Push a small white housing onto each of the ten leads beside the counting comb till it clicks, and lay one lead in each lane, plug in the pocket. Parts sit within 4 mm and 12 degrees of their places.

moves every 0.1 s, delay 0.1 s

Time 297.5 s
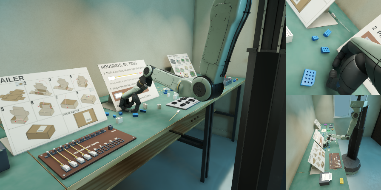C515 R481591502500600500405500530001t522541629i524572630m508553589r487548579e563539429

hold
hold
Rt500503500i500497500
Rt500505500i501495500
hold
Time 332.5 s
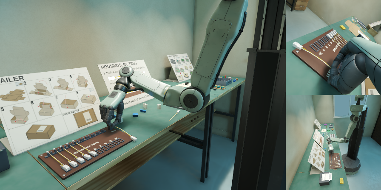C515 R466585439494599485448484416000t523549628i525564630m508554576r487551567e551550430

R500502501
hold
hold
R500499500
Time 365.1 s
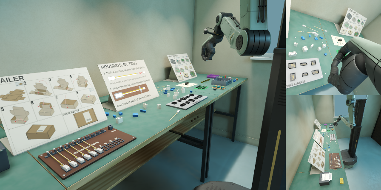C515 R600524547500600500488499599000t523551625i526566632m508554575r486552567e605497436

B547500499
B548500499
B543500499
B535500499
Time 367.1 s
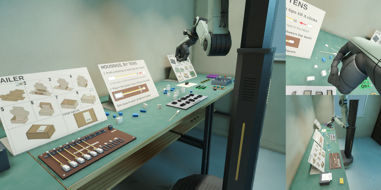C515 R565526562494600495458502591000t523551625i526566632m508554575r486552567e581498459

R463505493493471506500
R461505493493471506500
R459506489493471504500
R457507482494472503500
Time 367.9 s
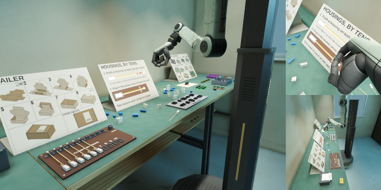C515 R527533545499597474404507528000t523551625i526566632m508554575r486552567e584501478

R464510458501488501500
R465510459501488502500
R464510460501488502500
R464510459501488501500
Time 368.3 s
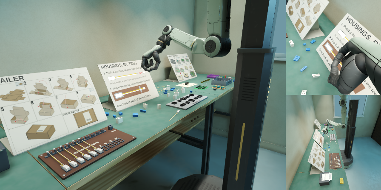C515 R510538527504597476401506509000t523551625i526566632m508554575r486552567e587500475

R464510458501488501500
R463510458501488502500
R462510457500488502500
R462510456500488502500
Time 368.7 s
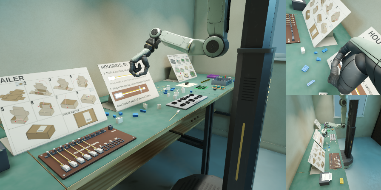C515 R494542510509598480401507490000t523551625i526566632m508554575r486552567e587501479

R462512455501488502500
R464515453501487502500
R469519452502487503500
R475525452503487504500
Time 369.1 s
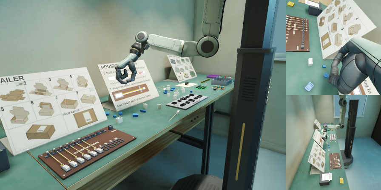C515 R477549490512598484405507471000t523551625i526566632m508554575r486552567e580501484

R481530452503487505500
R485533452504487505500
R487534452504487506500
R487535452503487506500
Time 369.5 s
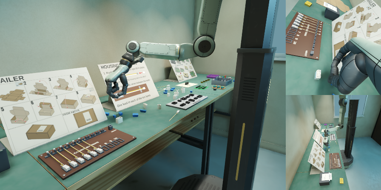C515 R468562470509599493412505452000t523551625i526566632m508554575r486552567e573500484

R488534455503488506500
R489529460502489506500
R491524467501491505500
R494518475501493504500
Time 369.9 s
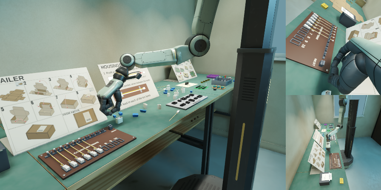C515 R463575453504600499421502439000t523551625i526566632m508554575r486552567e566499482

R496511484501496503500
R498505493
R499500499499500501500
hold
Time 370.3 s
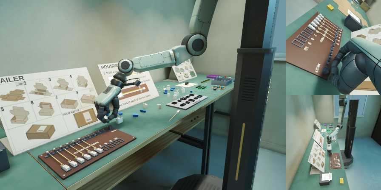C515 R460581446500600501425501433000t523551625i526566632m508554575r486552567e561499480

R500500500
R500501501
R498501503
R498500503
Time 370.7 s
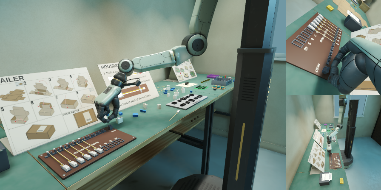C515 R460581446500600500425500433000t523551625i526566632m508554575r486552567e562499480

R499500502
hold
hold
hold
R504502495
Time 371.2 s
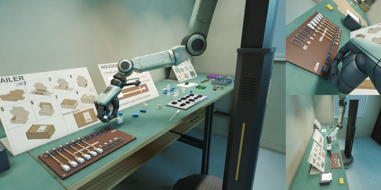C515 R460581447500600500425500433000t523551625i526566632m508554575r486552567e561499480

R507505490
R508505490
R507505492
R504506495
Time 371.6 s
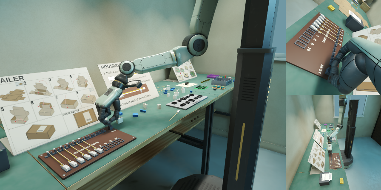C515 R462582444500600500425500433000t523551625i526566632m508554575r486552567e563499480

R501507498
R499505501
R498502502
hold
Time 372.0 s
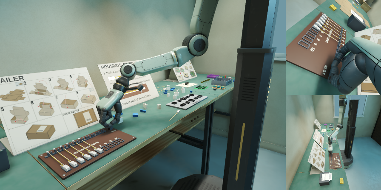C515 R463585442500600500425500433000t523551625i526566632m508554575r486552567e562499479

R499501501
hold
hold
R500500500
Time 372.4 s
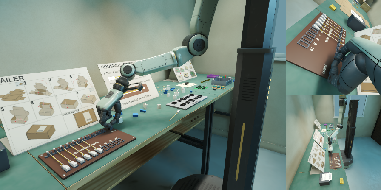C515 R463585443500600500425500433000t523551625i526566632m508554575r486552567e562499479

hold
hold
hold
R500500500
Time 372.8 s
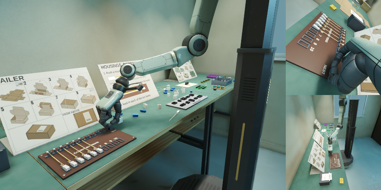C515 R463585443500600500425500433000t523551625i526566632m508554575r486552567e562499479

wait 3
Rm500500501
Rt499497502i500497497m500499504r501498503
Rt499492503i499503498m500499507r501497508
Rt499489504i499507499m500498510r501497512
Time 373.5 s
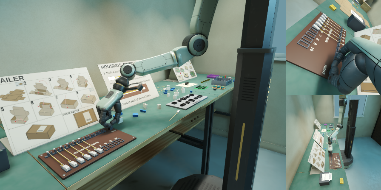C515 R463585443500600500425500433000t523550625i525566632m508553578r486551569e562499479

Rt500489504i499507499m500500507r500498508
Rt500495501m500500507r500500504
Ri499501500
Rr500500501
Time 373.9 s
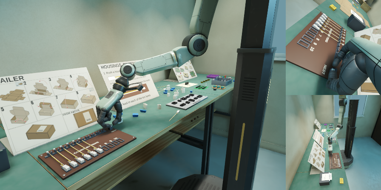C515 R463585443500600500425500433005t522539629i524574631m508552588r487548579e562499479

hold
hold
R500499500
R500497500
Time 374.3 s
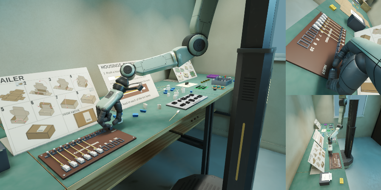C515 R463585443500600500425500433004t522539628i524573631m508552590r487548580e562499479

R502494501500499500500
R507490503500494500500
R515489507500488500500
R525494511500480500500
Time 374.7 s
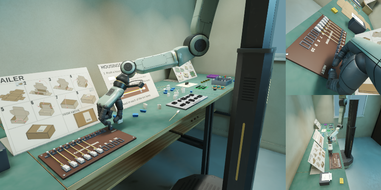C515 R465581444500600500430500429004t522539628i524573631m508552590r487548580e564499480

R533499513500474500500
R537502513499471499500
R537502513499471499500
R537502514500471499500
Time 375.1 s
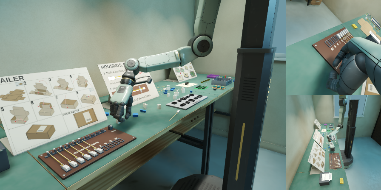C515 R480581449499600499463499407004t522539628i524573631m508552590r487548580e569500482

R538503514500470499500
R538502514500470499500
R537502514500471499500
R537502513500471498500
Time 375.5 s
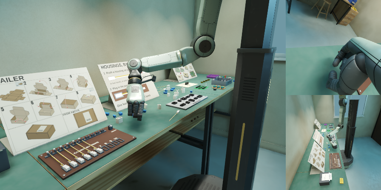C515 R496581454498600499507499400004t522539628i524573631m508552590r487548580e572500483

R538503514501470498500
R538503514501470499500
R537502513500471498500
R536502513501472498500
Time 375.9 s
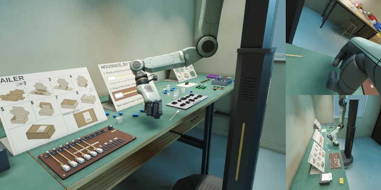C515 R513582460499600498550499413004t522539628i524573631m508552590r487548580e576501483

R532503512501475499500
R524505509500481499500
R515507506501488499500
R507505502501494499500
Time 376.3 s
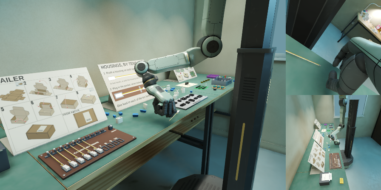C515 R526584464500600498575498434004t522539628i524573631m508552590r487548580e580501483

hold
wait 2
Rt500502500i500498500
Rt500500501i500499500
Rt500503499i500496498m500500499r500500499
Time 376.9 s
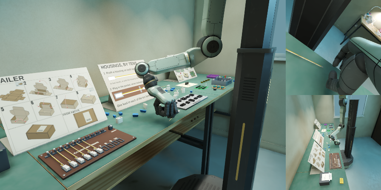C515 R527585464501600499577498436003t522540628i524573631m508552590r487548580e580501483

Rt500501500i500498500m499500500r499500500
Rt500500499i500499500r499500500
Rt501504499i501496499m500500499r500500499
Rt500501500i500499500m501500500r501500500
Rt500501500i500499500
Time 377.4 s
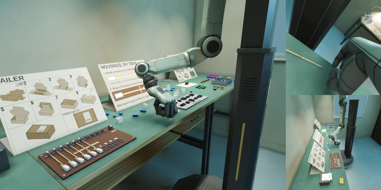C515 R527585464501600499577498436000t522542628i524570630m508552589r486548579e580501483

Rt500504498i500495498m500500498r500500498
Rt500500501i500499500m499500501r500500501
R501500501i500502501r500500501
R504503505
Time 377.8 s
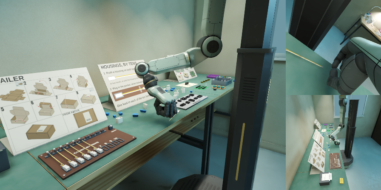C515 R527585464501600499577498436000t523544628i525567629m508552589r487548579e580501483

R508505508
R510506509500499500500
R510506510
R509508509
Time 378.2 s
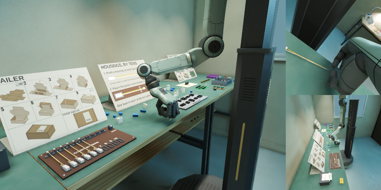C515 R530587467501600499578498437000t522543629i525569631m507552590r487548580e583501483

R507509507
R504511505
R502511502
hold
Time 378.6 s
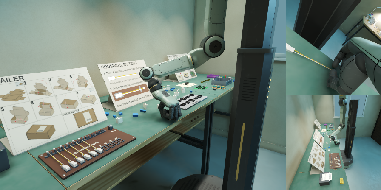C515 R533592470501600499578498437000t522543629i525569630m507552590r487548580e584501483

R500503500
Ri499501501
hold
Rt500501500i500499501
R500502500t500504500i500497501
Rt500504501
Rt500504501i500496501
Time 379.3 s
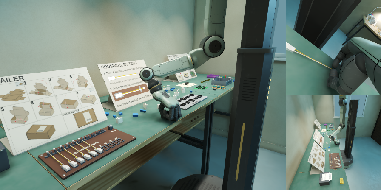C515 R533592470501600499578498437000t522545628i525568630m507552590r487548580e584501483

Rt500503501i500496501
Rt500503500
Rt500502498i500498499m500500499r500500499
Rt501507496i501494497m500500497r500500497
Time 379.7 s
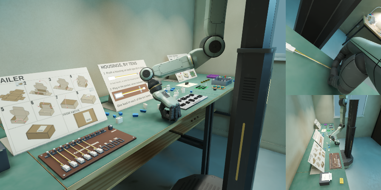C515 R533592470501600499578498437000t522548629i525565630m508552590r487548580e584501483

Rt502511494i502490495m501500496r500500496
Rm500500496r500500496
Rm500500496r500500497
Rm500500496r500500497
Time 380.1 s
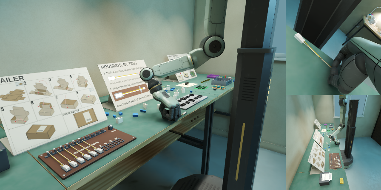C515 R533592470501600499578498437000t523550628i525564630m508552586r487548576e584501483

Rm500500496r500500497
Rm500500496r500501497
Rm500500496r500501497
hold
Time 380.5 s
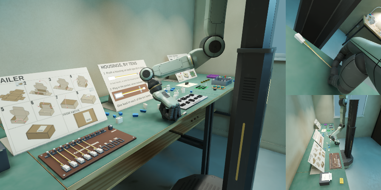C515 R533592470501600499578498437000t523550628i525564630m508552580r487549572e584501483

Rm500501497r500501497
R500500501
R500488500
R498475499500501500500t501511494i502490495m500501499r499502499
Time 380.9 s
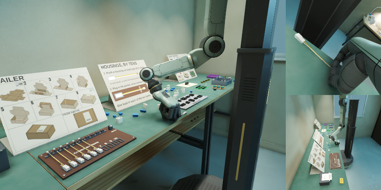C515 R533592470501600499578498437000t523550628i525564630m508553576r487550568e584501483

R492465497500506500500
R486459495500512499500
R477456491499519499500
R471455489498525499500
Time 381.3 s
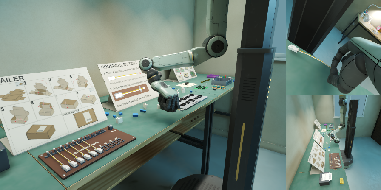C515 R530577469501600499571498430000t523550629i527564630m508554575r486552567e587501482

R469455488498527498500
R468455488498527499500
R469456488498527500500
R471458488498526500500
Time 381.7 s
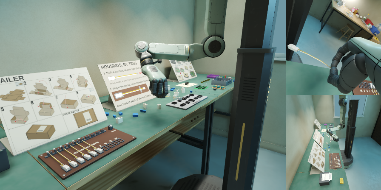C515 R516557464501600496539496408000t523550629i527564630m508554575r486552567e584501482

R474463490498523500500
R478469492498520500500
R483476493498515500500
R489483495499510500500
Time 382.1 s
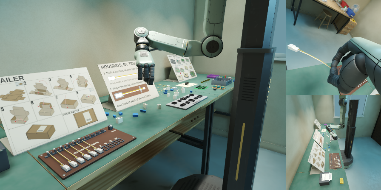C515 R505541460500600494505494400000t523550629i527564630m508554575r486552567e582501483

R495492498499505500500
hold
R500500500
hold
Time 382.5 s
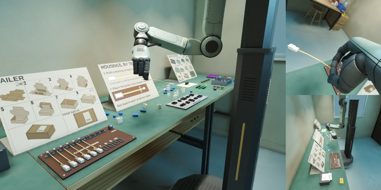C515 R502537459499600493495493400000t523550629i527564630m508554575r486552567e581501483

hold
R500504500e500504500
R500510500e500510500
R500515500e500516500
R500520500e500519500
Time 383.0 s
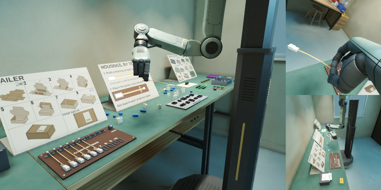C515 R502539459499600493495493400000t523550629i527564630m508554575r486552567e581503483

R500525500e501520500
R500525500e501520500
R500521500e501520500
R500519500e500520500
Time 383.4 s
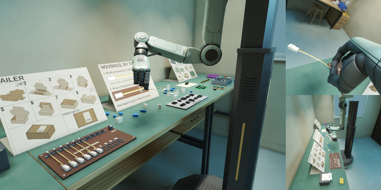C515 R502549459499600493496493400000t523550629i527564630m508554575r486552567e582511483

R500519500e500520500
R500520500e500520500
R500520500t501511493e500520500
R500520500e500520500
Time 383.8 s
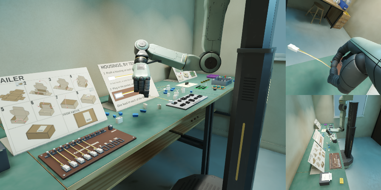C515 R502558459499600493496493400000t523550629i527564630m508554575r486552567e582520483

R500519500e500520500
R500518500e500520500
R500519500e500520500
R500520500e500520500
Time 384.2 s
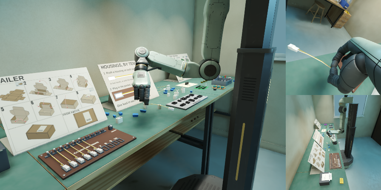C515 R502567459499600493495493400000t523550629i527564630m508554575r486552567e582529483

R500520500e500520500
R500517500e500520500
R500512500e499519500
hold
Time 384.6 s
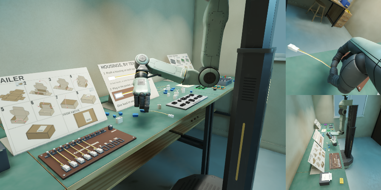C515 R502575459499600493495493400000t523550629i527564630m508554575r486552567e582538483

hold
hold
hold
hold
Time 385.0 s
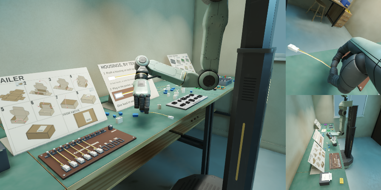C515 R502576459499600493495493400000t523550629i527564630m508554575r486552567e581541483

R489501496500505500500
R477501491499510500500
R467501487499515500500
R459502483499519501500
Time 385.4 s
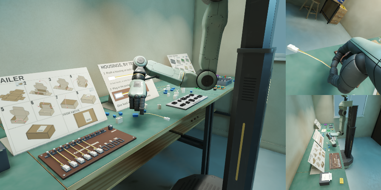C515 R497577457499600492488492401000t523550629i527564630m508554575r486552567e579541483

R452502480499522502500
R451502479499523502500
R454501481498522502500t502511493
R461501484498519502500
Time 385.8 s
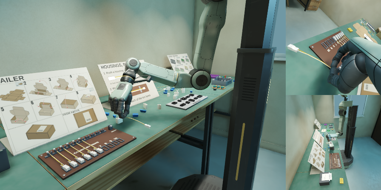C515 R474578448496600492454491411000t523550629i527564630m508554575r486552567e571540483

R470501488499514502500
R479500491500510502500
R490500495
R497500499
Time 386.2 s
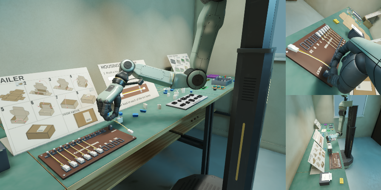C515 R462578444494600493438490422000t524550629i527564630m508554575r486552567e565539481

R500500500499501501500
hold
R500500500500500501500
hold
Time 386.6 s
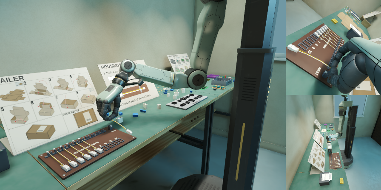C515 R461578444493599492438489423000t524550629i527564630m508554575r486552567e565539481

R501501499
R505505496497499500500
R509510493495498500500
R512514492494498501500
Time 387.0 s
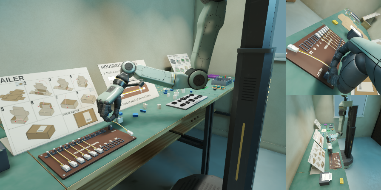C515 R463580443492599489439487422000t524550629i527564630m508554575r486552567e566540481

R511514492494498501500
R506512496496499500500
R501509500498500500500
hold
